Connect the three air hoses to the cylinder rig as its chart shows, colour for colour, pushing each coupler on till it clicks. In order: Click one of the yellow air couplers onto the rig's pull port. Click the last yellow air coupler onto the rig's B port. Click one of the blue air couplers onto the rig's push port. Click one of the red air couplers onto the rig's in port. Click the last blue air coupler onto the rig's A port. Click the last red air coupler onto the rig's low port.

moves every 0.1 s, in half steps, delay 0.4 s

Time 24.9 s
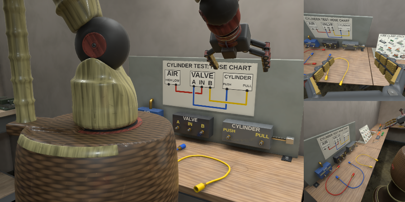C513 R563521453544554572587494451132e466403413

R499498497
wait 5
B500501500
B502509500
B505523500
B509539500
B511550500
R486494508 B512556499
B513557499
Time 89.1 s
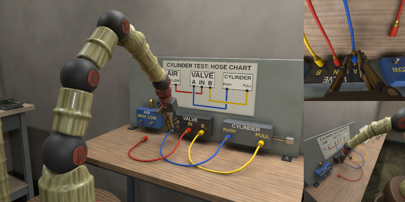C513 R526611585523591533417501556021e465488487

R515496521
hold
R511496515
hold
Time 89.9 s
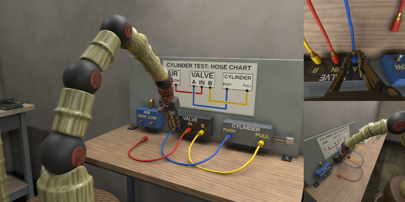C513 R528611588522592532417501556021e467491490

R497496492
R497494492
hold
R497494492
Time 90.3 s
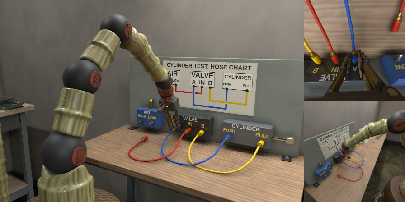C513 R528611588523592533417501556021e466490489

hold
R497494492500500500521
hold
hold
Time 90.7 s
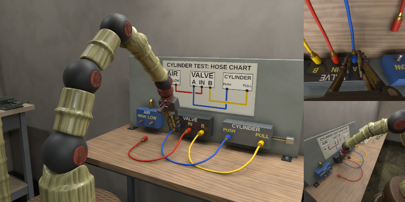C513 R528611588523591533417501556021e466489488

hold
hold
hold
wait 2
R496496499
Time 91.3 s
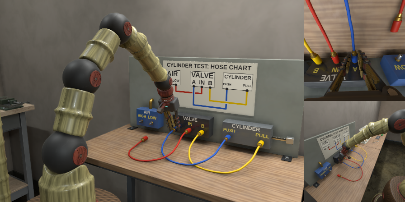C513 R528610587523591534417501556030e466489488

R487482490
R472468483
R445460476501498503500
R419466477502496505500
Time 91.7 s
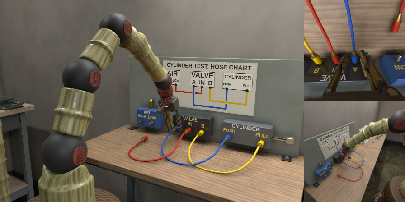C513 R528611587523591533417501556042e466489488

R401482483503494508500
R397498490502492511500
R398516497501490513500
R402526503503490514500
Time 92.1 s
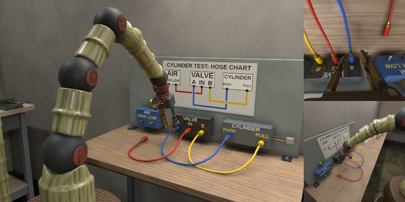C513 R517604583522591535417499555042e459484481

R414538507504492512500
R429540511503492510500
R454542512
R479532511500498504500
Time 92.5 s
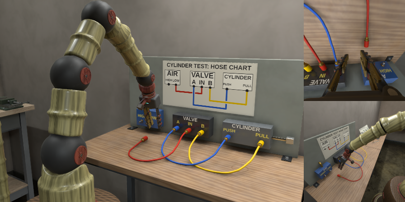C513 R494608582511592538414490550042e453481478

R493518506
hold
hold
R501496496
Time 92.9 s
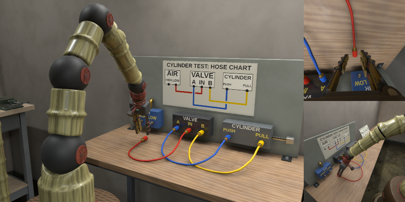C513 R486615585507592538413487547042e452484483

hold
hold
R503498499
hold
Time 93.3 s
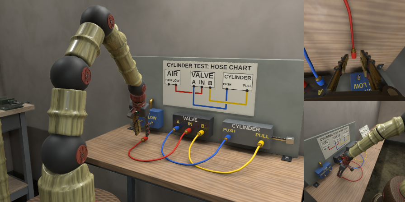C513 R486616585507592539413487547042e452484483

hold
hold
R505510504
R509524510
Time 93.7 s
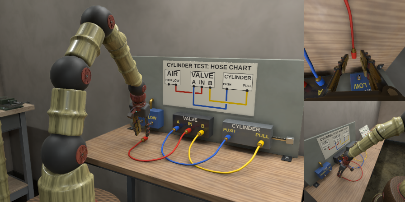C513 R486616585507592538413487547042e452484483

R508536514
R505534515
R503526510503498499500
R502518507
hold
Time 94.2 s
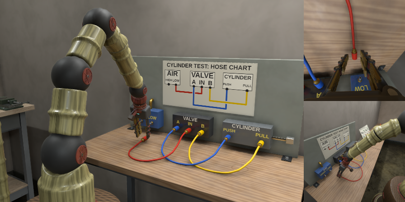C513 R487621587507592538413487547042e454487487

R502504501
hold
hold
R500502500499500502470
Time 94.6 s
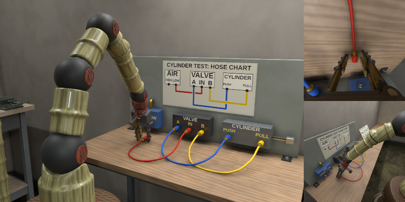C513 R487625589507592539412487546042e455489490

hold
hold
hold
hold
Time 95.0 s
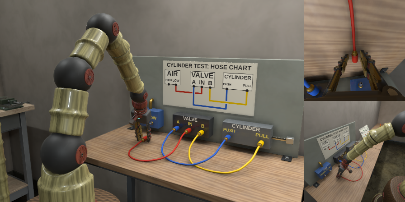C513 R488625589507592538413487547042e455490491

hold
hold
hold
hold
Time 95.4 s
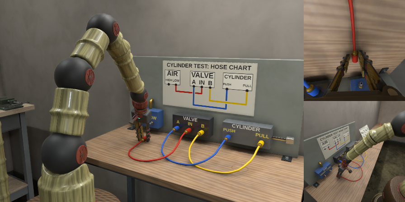C513 R488626589507592538413487547023e455490491

hold
R501498496
R500480496
R499456497501500498500
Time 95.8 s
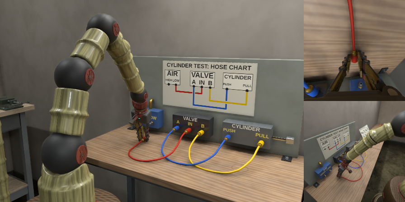C513 R487626590506592539413486547021e455490491

R493424502498504493500
R489412506494510489500
R488434530491514486500
R493468551491514484500
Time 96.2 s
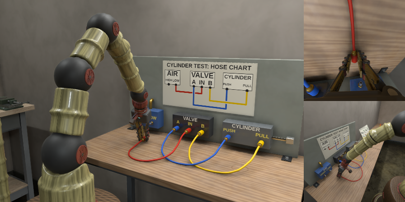C513 R487622590507592539412487547021e454488489

R504498551494508489500
R511504537498504495500
R511502515
hold
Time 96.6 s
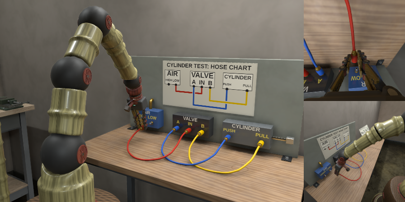C513 R485610595518593533416498554021e449486489

hold
hold
hold
R510498508
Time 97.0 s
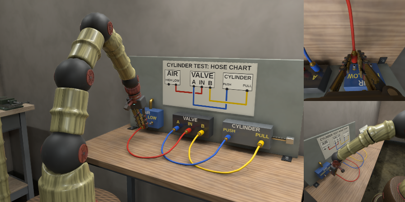C513 R487611600521593531417500555021e449488493

R518498515
R521498519
R518496520500498500500
R515494517
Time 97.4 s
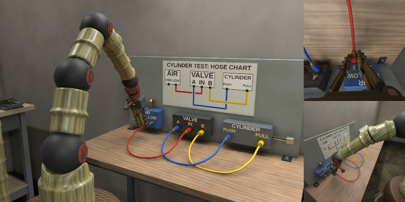C513 R487611601521593531417500555021e449489494

R511494515500500500500
R512496513
R511496515
R514496518
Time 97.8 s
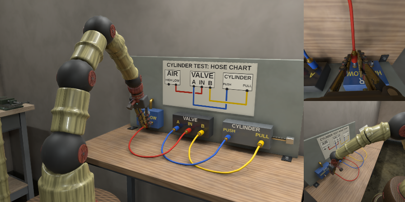C513 R491611606520593531416500554021e451491497

R516496519
R517496522
R518496524
hold
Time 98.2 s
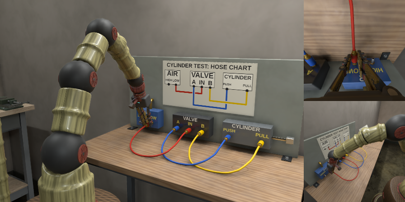C513 R493611609521593530416501555021e453493500

hold
hold
R506496507
R502498501
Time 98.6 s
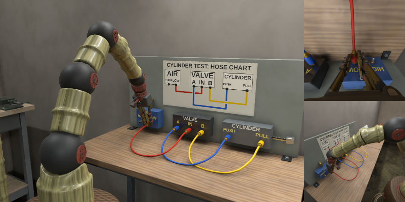C513 R494611611520594529416501555021e454496503

R500496496
R497496492
hold
hold
R498496493500500500524
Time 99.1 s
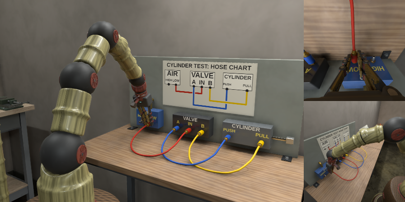C513 R494611610520593530416501555021e453495502

hold
hold
hold
hold
